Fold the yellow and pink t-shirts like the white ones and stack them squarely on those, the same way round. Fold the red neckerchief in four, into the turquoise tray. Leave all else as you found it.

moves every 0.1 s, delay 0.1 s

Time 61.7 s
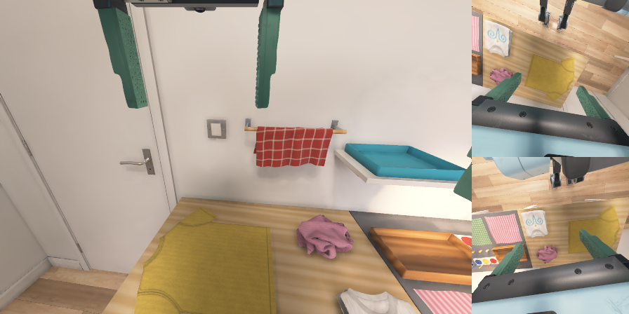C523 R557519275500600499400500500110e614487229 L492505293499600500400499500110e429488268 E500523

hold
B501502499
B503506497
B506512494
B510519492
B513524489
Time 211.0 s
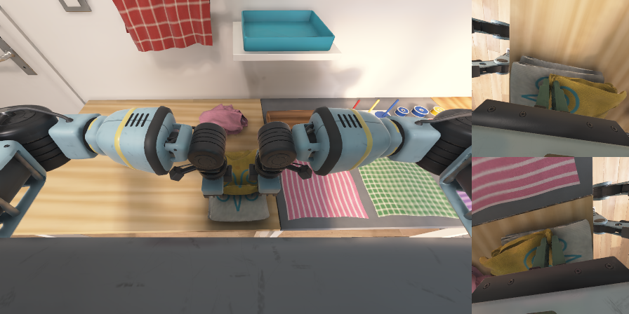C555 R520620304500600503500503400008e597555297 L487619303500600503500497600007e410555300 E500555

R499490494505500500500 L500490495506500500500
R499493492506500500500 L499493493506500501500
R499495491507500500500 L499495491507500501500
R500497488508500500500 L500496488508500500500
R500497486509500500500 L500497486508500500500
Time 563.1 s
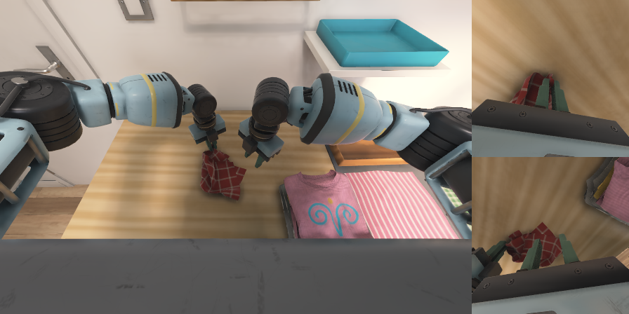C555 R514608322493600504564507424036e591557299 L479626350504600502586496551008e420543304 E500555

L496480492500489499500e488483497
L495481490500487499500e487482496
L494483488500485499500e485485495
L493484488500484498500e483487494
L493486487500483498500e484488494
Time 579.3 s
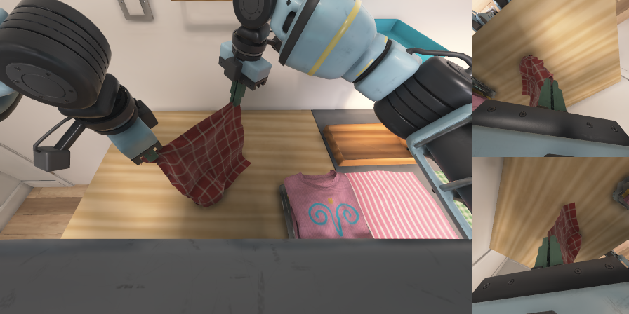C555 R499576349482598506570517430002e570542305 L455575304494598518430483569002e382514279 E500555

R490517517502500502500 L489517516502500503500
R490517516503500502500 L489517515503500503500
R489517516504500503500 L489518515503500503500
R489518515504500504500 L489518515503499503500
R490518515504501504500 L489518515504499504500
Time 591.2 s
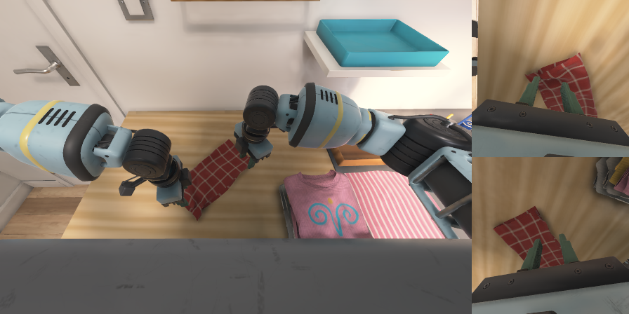C555 R509615325492600503551506414035e586562299 L462618299505600502486499599043e387536289 E500555

R489497490499509499503 L494499507499515499504
R489497490500510500500 L494499507499515499500
R490498490500510500500 L493499507500514498500
R490498490499510500500 L494499507500513498500
R488499490499510500503 L494499505500513499503
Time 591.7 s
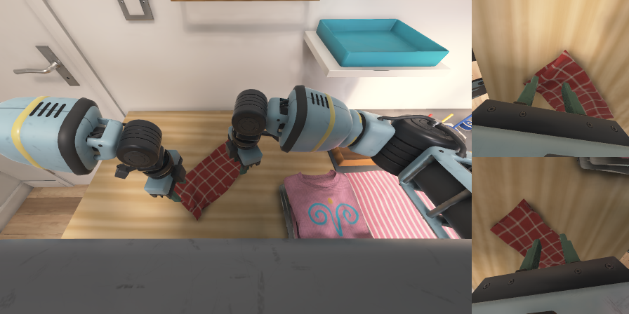C555 R503613319494600503534505406038e581563300 L459618303508600499513500599047e384535286 E500555

R488499490500511500500 L495499506500512499500
R489499489500511500500 L495499506500512498500
R488499489499511500500 L495499505500512498500e497497497
R487500489499511500504 L495499505500511499503
R487501489500512500500 L495499505500510499500
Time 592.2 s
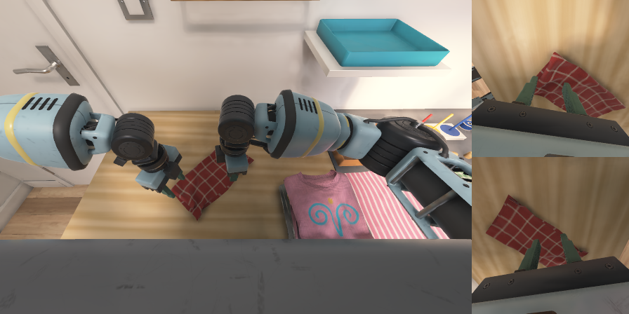C555 R497612313495600504514504401045e575564301 L456617305511599496535500594053e382534284 E500555

R486500489500513500500 L495499505500510498500
R484501488500515500500 L495500505500511498500
R483502488500515500504 L495500505500511499503
R483503488500516500500e483503499 L495499505500510499500
R483503488499516501503e482503499 L495499504500510498500
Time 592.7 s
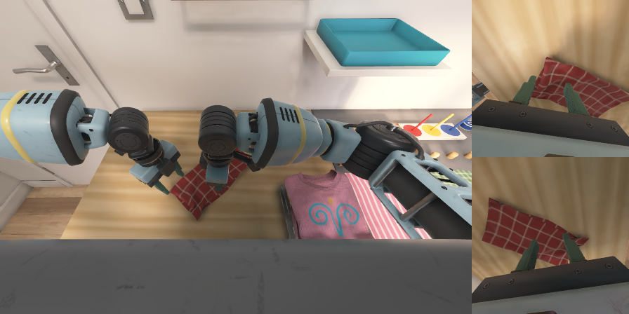C555 R488613307496600506486505401049e567567301 L453616308512599494553499585056e380535283 E500555

R482504487500517501500 L496499504500509498500
R482505486500517500500 L496500503500508499500
R482504487500516500500 L497499504500507499500
R482506487500516500504 L498500503500505499503
R482507487500517501500 L499501501500503500500
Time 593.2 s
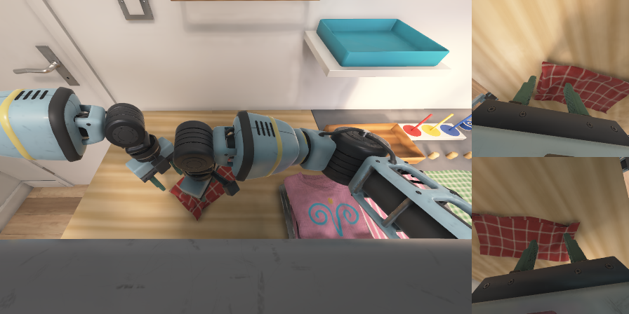C555 R478616300497600507457505410056e556570300 L452616310514599492564497577059e379536282 E500555

R483509487500516501500 L499503501
R485515488500514501500 L500511500
R487519489500512500500 L500519500
R491516492500508500500 L500517500
R495510495500505500503 L500511500
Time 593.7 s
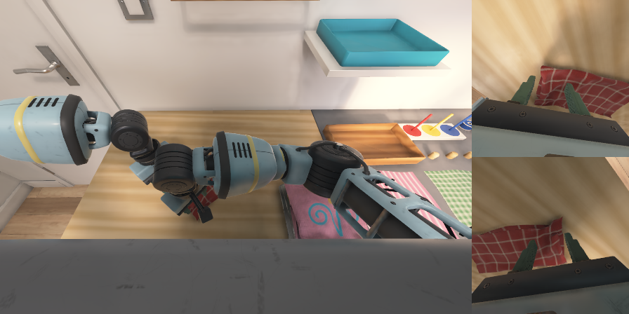C555 R471623294499600508436505423056e548576296 L452622310514599492565497576059e380539283 E500555

R498505498 L500505500
L500502500
R500500500
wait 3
R500501500 L500501500
R500504501 L500503500
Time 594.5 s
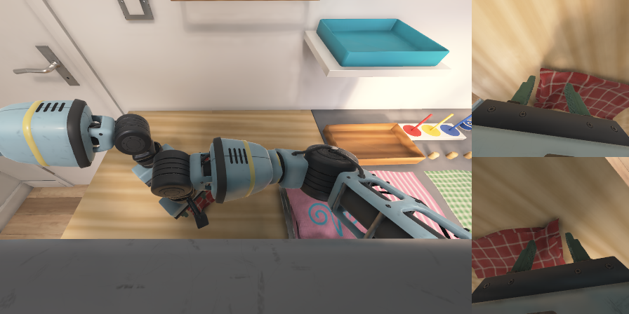C555 R470625294498600508435505424059e547577295 L452624310514599492565497576059e380540283 E500555

R499507501 L500507500500500499500
R499510501 L499510500e501502501
R499512502 L499512500
R499514502 L500512501
R499513502 L500512501499500499500
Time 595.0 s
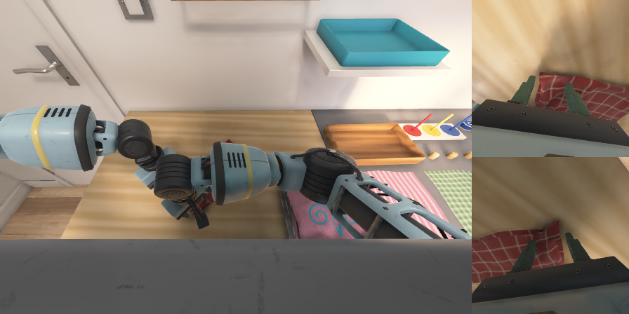C555 R470630294499600508435505424059e547580294 L451629311515599492565497576059e381541284 E500555

R499511502 L499511501
R499508501 L499508500
R499505501 L500505500
hold
hold
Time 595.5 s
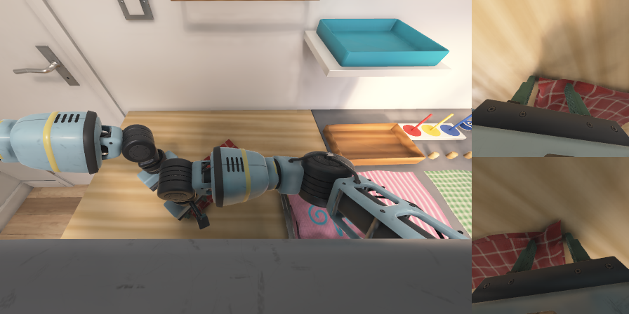C555 R469634295498600507435505424058e547581294 L451632311515598491565497576059e381544284 E500555

R500503501501501500495 L501502501500500499494
R501503502501501500490 L502502502501500499489
R502503503
R504502506501500499494 L503502504501500499494
R504502506
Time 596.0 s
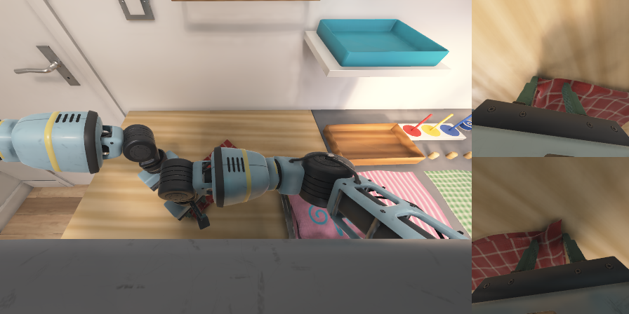C555 R470634295498600507435504424044e548581294 L451632311515598491565497576043e382544285 E500555

R504502505502501499495 L504502505501500499495
R504502505 L504502505502500498500
R504502505501500498494 L503502504502500498495
R504503505501500498500 L503502504
R503502505502500499495 L504502505501500498493
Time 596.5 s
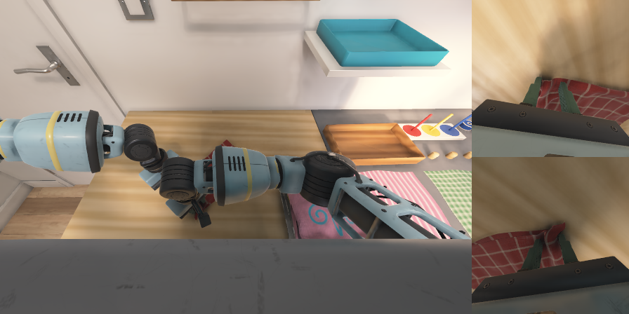C555 R470634296499600508435506425034e548581294 L452632312516598491565496576035e382544285 E500555

R504502505e502496502 L504502506
R504503506501500499495 L504502505502500499495
R504503505501500498500 L504502505502500499500
R504502506502501498494 L503502504502500498494
R505503506 L504502505
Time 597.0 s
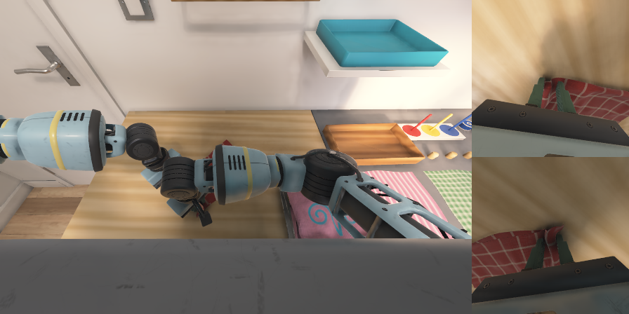C555 R471634297500600509435507425020e548580295 L453633314517598493565494576020e382544286 E500555

R504503506
hold
L502502503
hold
hold
R504502505501500499494 L503502504501500499495
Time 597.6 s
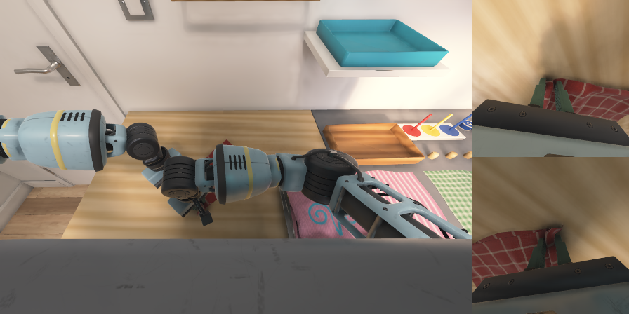C555 R472634298500600510434507425020e549580295 L454632314517598493565494576019e383544286 E500555

R505503506502500498490 L504502504501500499490
R504503506 L503502504501500499500
R503502504501500499496 L502502503501500499497
R503502504501500499500
R503502503501500499500 L501502502
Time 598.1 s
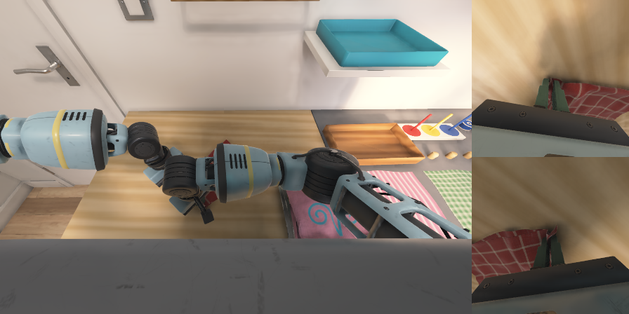C555 R473634299501599511435509425005e549579295 L455632315519598494565492576009e383545286 E500555

R503502503 L502502502501500499500
R503503503501500499500 L502502502
L501502502
hold
hold
hold
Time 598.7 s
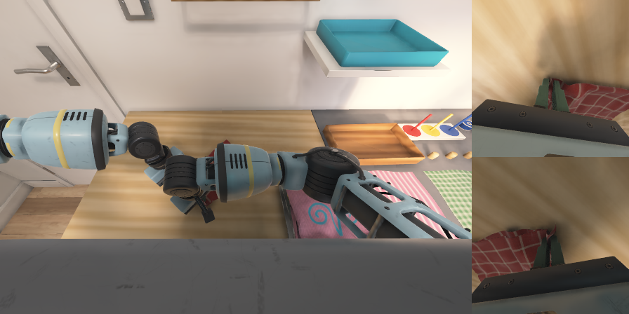C555 R473634300502599512435511425005e549579295 L455632316519598495565491576009e383545286 E500555

hold
R502500501 L501500501
R502498502 L501497501
R502492501501500501500 L501492501501500501500
R502486501501500501495 L501486501
R502483501501500501500 L501482502501500501500
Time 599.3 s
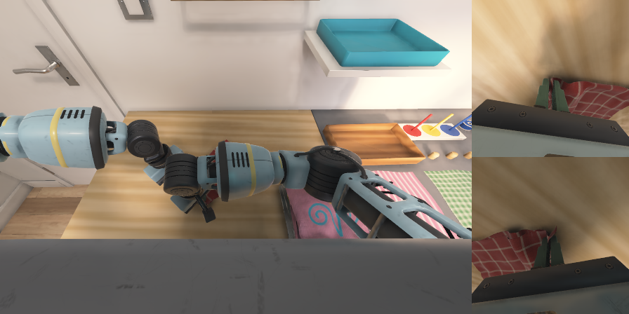C555 R474631300501599513435511425003e550578296 L456629316519598496565491576008e383543286 E500555

R502481502501500500500 L502481503501499500500e499488499
R503480503501500499500 L503481503501500499500e499488499
R504481503501500499500 L503481504502500499500
R504483503501500499500 L503483504
R504485503501500498500 L503485504501500499500
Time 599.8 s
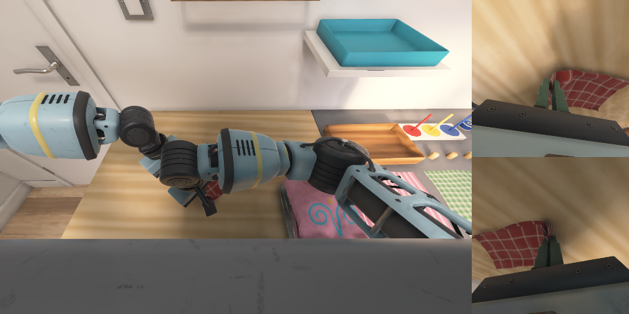C555 R476621302502599515435513425003e551574298 L457620318519598499564488576008e382539285 E500555

R503490502 L503490503
R502494502 L502494502500500499500
L501497501
hold
hold
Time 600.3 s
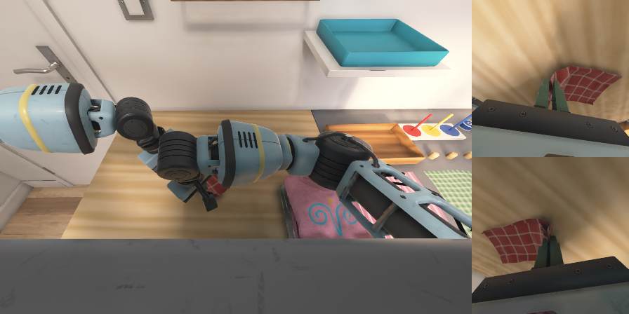C555 R477617303503599516435514425003e551571299 L458616319521598499564487576008e382537285 E500555

hold
R501497501 L500498502
R503493503501500500500e502492503 L502494504501500500500
R506487506502500500500e505483507 L506487507502500500500
R509482509502500500500e508476509 L508482510503499500500
R511478512503500499500e510477508 L511478513504499499500
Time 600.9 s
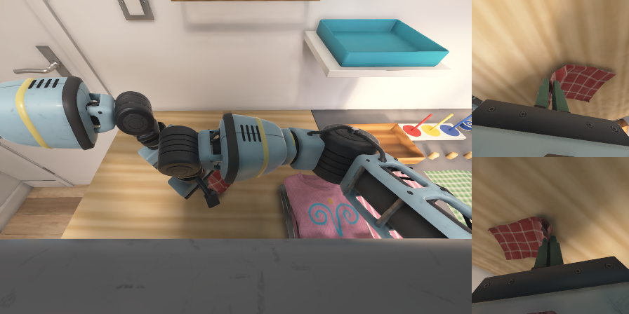C555 R479612306503598518435516426003e553565301 L461611321521598501564485576008e383534286 E500555

R512475514503500499500e511473508 L512475515504500499500
R513475515503500499500e513470508 L512475515503500499500
R514474515503500499500e513474506 L513474516504500499500
R515475515503500499500e513481504 L514475516504499499500
R515476516503500499500e513476503 L515476517503499499500
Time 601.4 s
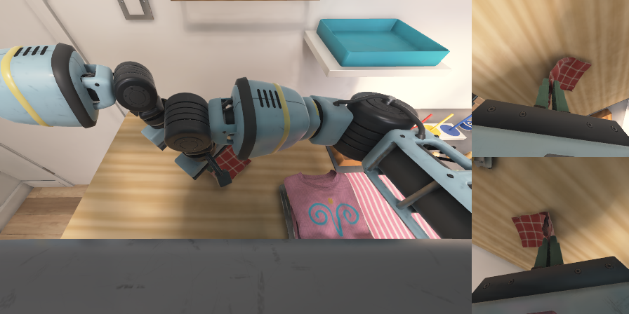C555 R485600313504597523435520427003e558553304 L467598328523597508563479575008e387530288 E500555

R516476517503500498500e513470502 L515477518502500498500
R516476517503500497500e511474501 L516476519503500497500
R516478517502500497500e510481500 L516478518503499497500
R516478516502499497500e510483500 L515478517503499498500
R516476516503499497500e511474499 L514476516503499498500
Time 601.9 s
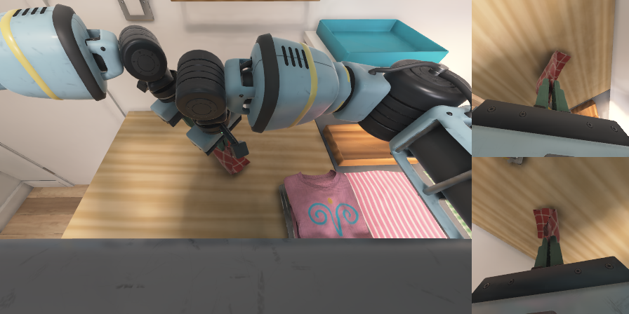C555 R494586323509595529437527428003e566539305 L476585339527595513561472574008e395524292 E500555

R515476515503499497500e510473498 L513476514503498497500
R514473515504498498500e512478497 L512473513504497497500
R514474514504497499500e513484497 L510474511504496498500
R514473513504495498500e514483496 L510473511504495497500
R514473513504494497500 L510473510504493497500
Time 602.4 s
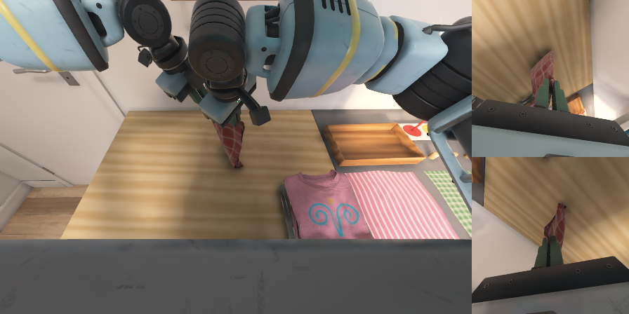C555 R501573330510593534440533427003e571529304 L482572345530593520556466575008e399519293 E500555

R512472512505493497500 L508472508504491497500
R511472512505492497500 L506472506504491497500e504484496
R510471511505491496500 L505471505504491497500e504482495
R509470511504491496500 L503471503504490497500
R507470510504490497500 L502470501504489497500
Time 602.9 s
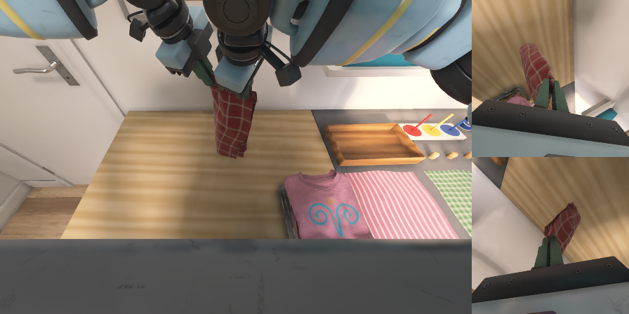C555 R508556337509589544455543422003e577519301 L487555348531589533540456581008e402510291 E500555

R507471510505488498500 L502471501504488498500
R507470510506487499500 L503470501505487498500
R507470510505487499500 L503469501505487498500e507478491
R506469510505488499500 L502469500505487498500
R504469509506489499500e509488493 L501469500505488499500
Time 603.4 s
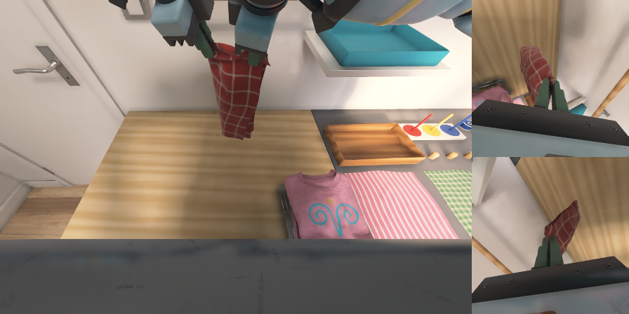C555 R511540343500585553475551418003e583514298 L488539349526584547518448584008e405500287 E500555

R503468508506490499500e506486493 L500469500505490499500
R502469507505492499500e504488494 L500469501505491499500
R501469507505493499500e501489495 L500469502505492499500
R500469508506494500500e501488495 L500469502505493499500e506491496
R500468507506495500500 L499469502505494499500e505496499
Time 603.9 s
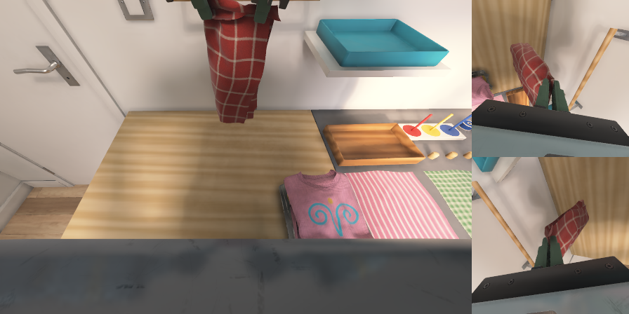C555 R512523347493579561488560421003e585507295 L488522349519579558503440580008e409492284 E500555

R501468506506495499500 L499468502506494499500e506495498
R500468506505496499500 L499468502506495500500e508496500
R500468505505496500500 L500467503505496500500e509496500
R500471505505497500500 L499471503504496500500e509494499
R500476504504498500500 L499476502504497500500e508496500
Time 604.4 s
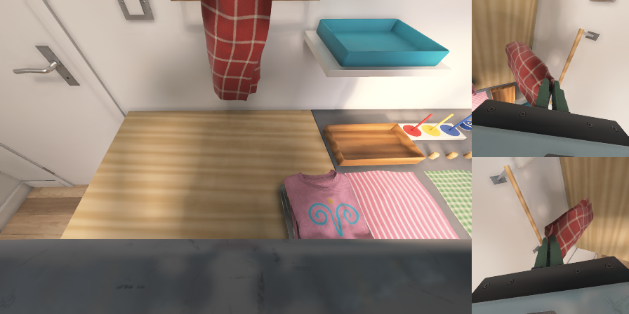C555 R512506350488573567495567426003e583501292 L488505350514573567496433574008e413490283 E500555

R500481503503499500500 L500482502e506498501
R500490502 L499490501501499501500e504502503
R500494501
L500499501
hold
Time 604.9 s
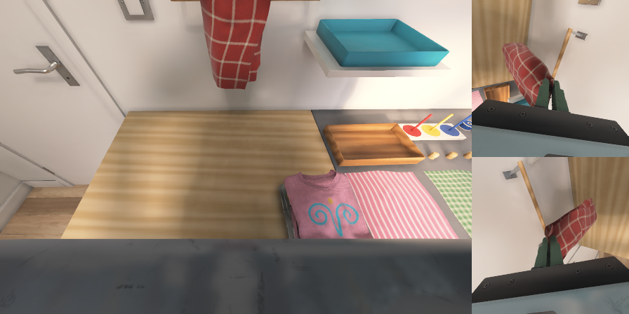C555 R512501351488572569495569428003e582499291 L488499351512571569495431572008e415490284 E500555

hold
hold
hold
hold
hold
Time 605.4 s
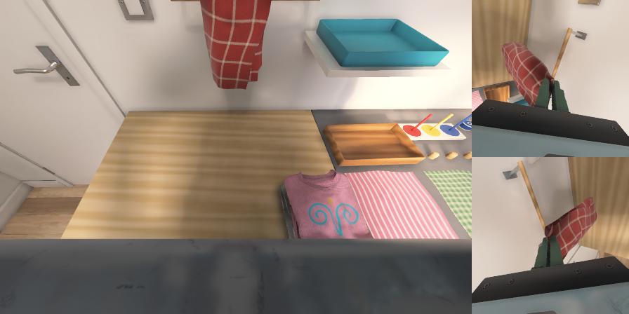C555 R512501351488572569495569428003e582499291 L488499351512571569495431572008e416490284 E500555

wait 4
R501498499501500500500 L500499499501500500500
R501491498e498503504 L500491498e501505507
R500480497501500500500e493500505 L499480497501500500500e504505512
R500472497501500500500e491492503 L499472497501500500500e507499510
R501469497502500500500e490487499 L499469497501500500500e509494506
R501470497e491485496 L499470497501499500500e509490501
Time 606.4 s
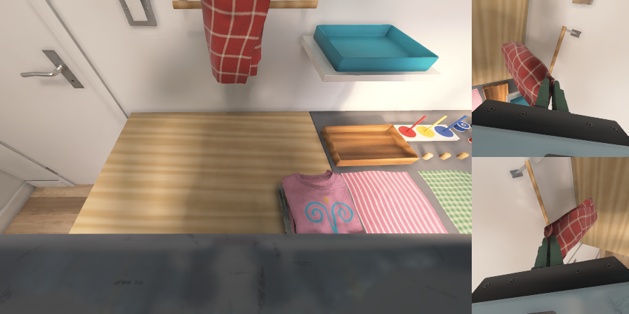C555 R512498353487570570495570429003e579503295 L488497353513570570495430571008e417496291 E500555

R501475498e492484493 L500476499e509489498
R500481500e493486492 L500481501e508490496
R500486502e492491493 L500486502500500500495e509494496
R500491505499500500500e491494492 L500491504499500500500e510497495
R499499507498500500500e491499492 L500499506498500500500e511503496
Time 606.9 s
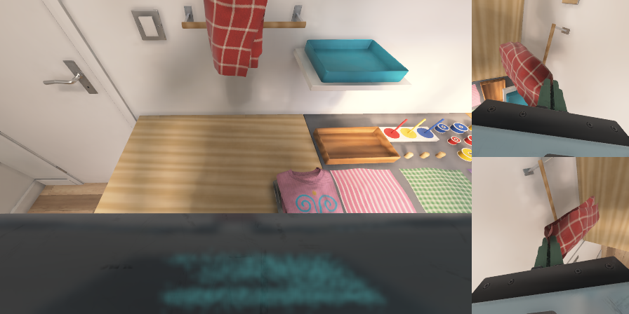C555 R512499365487570571495571429003e574509304 L488498365512569571494429570003e424505302 E500555

R500509507e493507498 L500509507e508510501
R500508505499500500500
hold
L500495498500500500500
hold
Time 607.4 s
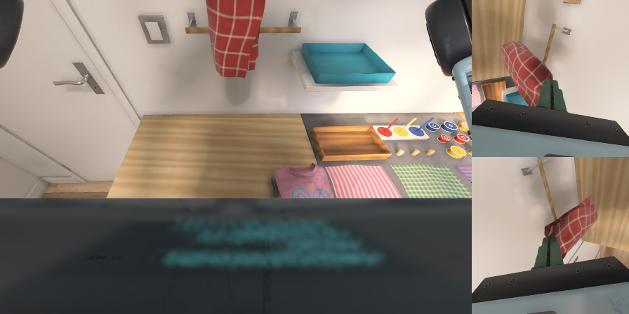C555 R512506373487571569495569428003e572515309 L488504373512571569494431572003e426512307 E500555

hold
hold
hold
hold
hold
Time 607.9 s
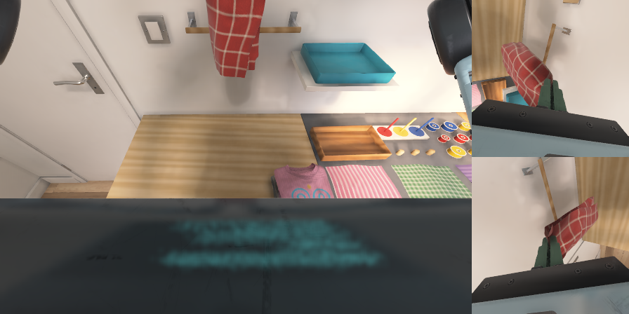C555 R512505373487571569495569428003e572515309 L488504373512571569495431572003e426511307 E500555

hold
hold
hold
hold
hold
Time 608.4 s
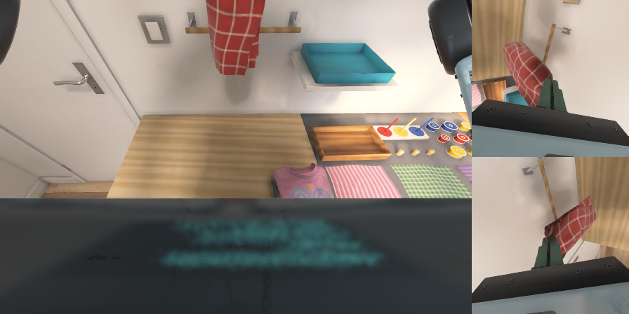C555 R512505373487571569495569428003e572515309 L488503373512571569495431572003e426511307 E500555

hold
hold
hold
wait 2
R500498500 L500498500501500500500
R500495500502500500500 L499495500502500500500
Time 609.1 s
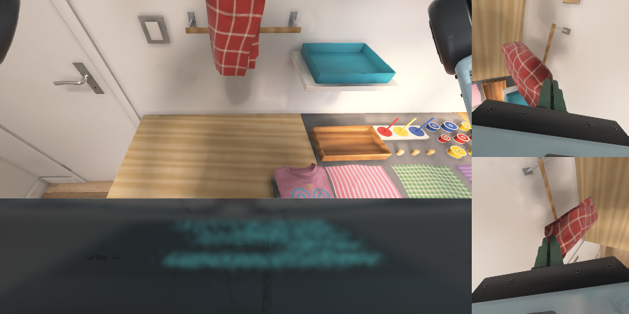C555 R512504373487571569495569428003e572515309 L488503373512571569495431572003e426511307 E500555

R500492499503500500500 L499492500503500500500
R501490499504500500500 L500489500503500500500
R501491500503500500500 L500490500503500500500
R501494500502501500500 L500493500
R500497500
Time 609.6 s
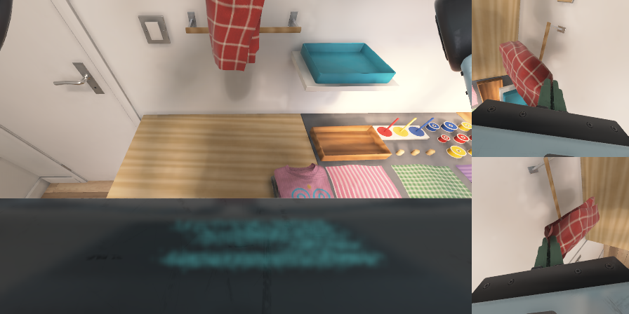C555 R512500373487568573495573431003e572513308 L488499373513568573495427569003e426510307 E500555

L499499500
hold
hold
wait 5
B500497500
B500490500
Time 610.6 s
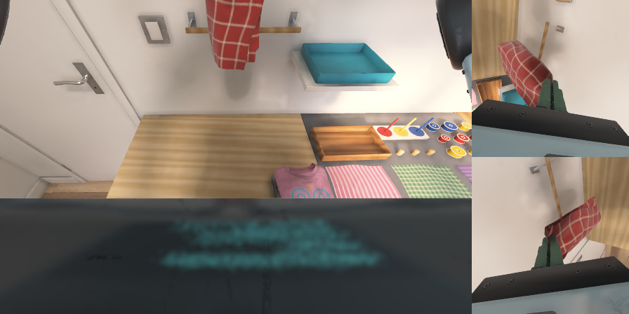C555 R512500373488567573494573432003e572513308 L488499373513568573495427568003e426509307 E500555

B500484500
B501482500
B501487500
hold
B500499500
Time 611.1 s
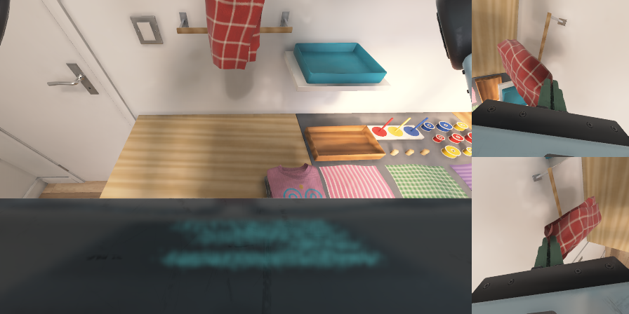C555 R512500373487567573494573432003e571513308 L488499373512568573495427568003e425509307 E500555

hold
B500498500
B500496500
B500495500
B500495500
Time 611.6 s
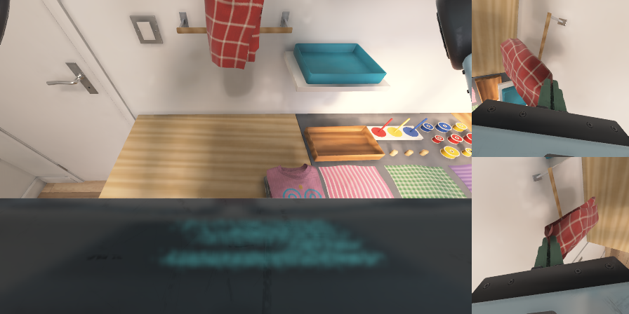C555 R512500373488567573494573432003e572513308 L488499373513568573495427568003e426509307 E500555

B500494500
B500493500
R501500500 B500492500
B500492500
B501491500
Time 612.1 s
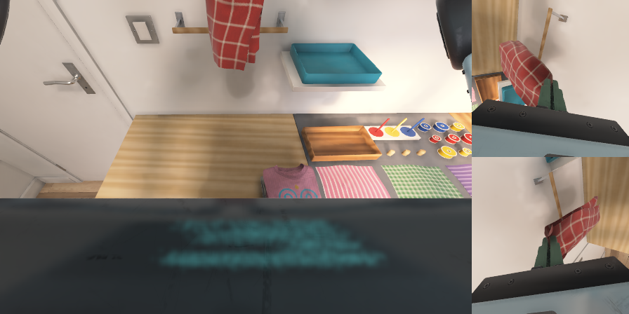C555 R512500373488567573494573432003e572513308 L488499373513568573495427568003e426509307 E500555

B501491500
B500490500
B500490500
B500490500
B501490500
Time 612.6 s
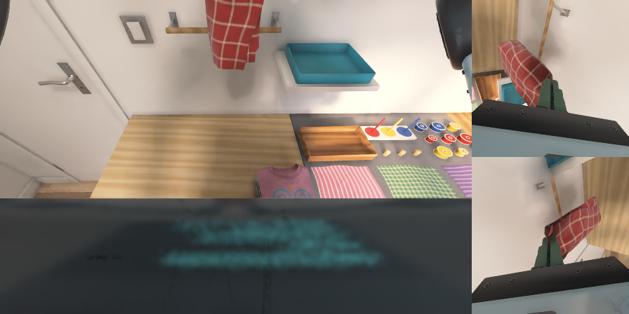C555 R512500373488567573494573432003e572513308 L488499373513568573495427569003e426509307 E500555

B501489500
B500489500
B500489500
B500489500
B501489500
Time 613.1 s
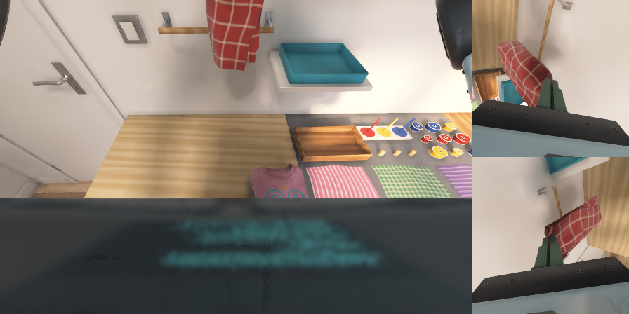C555 R512500373488567573494573432003e572513308 L488499373513568573495427568003e426509307 E500555

B501490500
B500490500
B500491500
B500491500
B500492500
